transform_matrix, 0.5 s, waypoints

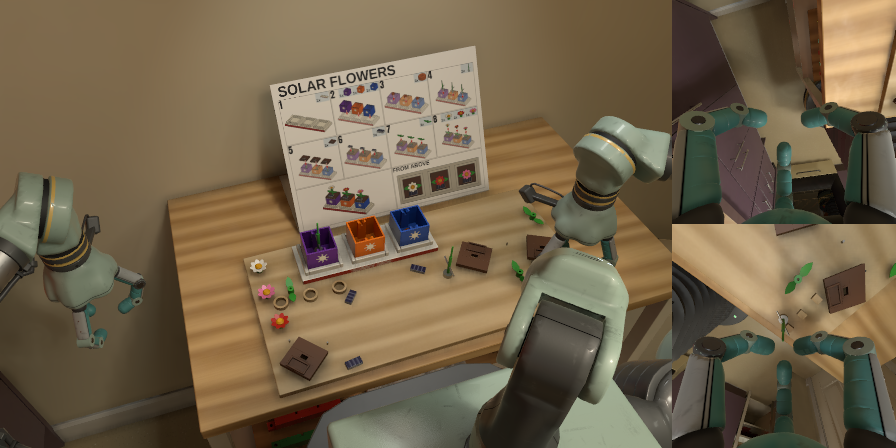R 350 -340 112, 0 0 -100, 18 -98 0, 24, tips 0 -20 133, 17 10 133, -17 10 133. L 447 386 146, 0 0 -100, 30 -95 0, 42, tips 0 29 133, 25 -14 133, -25 -14 133. Base. Camera -115 177 847, 66 -18 -73, -29 -96 -3
right matrix: 0.983 0.182 -0.003 0.350 0.182 -0.983 -0.002 -0.340 -0.004 0.002 -1.000 0.112; gripper: 0.024; thumb: 0.000 -0.020 0.133; index: 0.017 0.010 0.133; middle: -0.017 0.010 0.133
left matrix: 0.953 0.303 0.001 0.447 0.303 -0.953 -0.004 0.386 -0.001 0.004 -1.000 0.146; gripper: 0.042; thumb: 0.000 0.029 0.133; index: 0.025 -0.014 0.133; middle: -0.025 -0.014 0.133
base: 0.000 0.000 0.000

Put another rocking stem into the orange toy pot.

right matrix: 0.983 0.182 -0.003 0.350 0.182 -0.983 -0.002 -0.340 -0.004 0.001 -1.000 0.075
left matrix: 0.953 0.304 0.001 0.447 0.304 -0.953 -0.005 0.386 0.000 0.005 -1.000 0.146; index: 0.026 -0.015 0.133; middle: -0.026 -0.015 0.133
